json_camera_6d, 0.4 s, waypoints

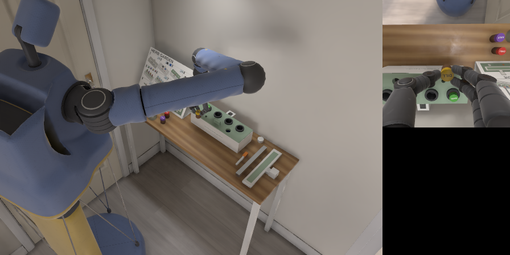R 42 -93 1861, -2 69 73, -68 -54 50, 21, tips 0 -23 176, 15 21 178, -15 21 178. Base. Camera 1441, 0 -69 -72
{"arm": {"position": [0.042, -0.093, 1.861], "rotation": [-0.733, 0.485, -0.477, -0.680, -0.540, 0.496], "gripper": 0.021, "thumb": [0.000, -0.023, 0.176], "index": [0.015, 0.021, 0.178], "middle": [-0.015, 0.021, 0.178]}, "base": [0.000, 0.000, 0.000]}

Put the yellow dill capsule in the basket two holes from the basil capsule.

{"arm": {"position": [0.181, -0.106, 1.828], "rotation": [-0.709, 0.509, -0.487, -0.705, -0.518, 0.485], "gripper": 0.007, "thumb": [0.000, -0.016, 0.174], "index": [0.015, 0.016, 0.177], "middle": [-0.015, 0.014, 0.176]}, "base": [0.000, 0.000, 0.000]}
